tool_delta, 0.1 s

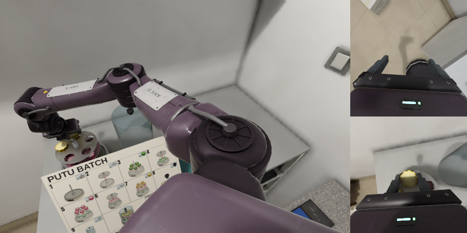R -435 566 472, -16 85 51, 95 -1 31, 45. L -564 664 -123, -10 99 4, 40 0 92, 110. Base. Head -66 45. Camera 748, 0 70 71, 100 0 0

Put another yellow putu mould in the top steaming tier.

R494500509501500501494 L500500500 B500500500
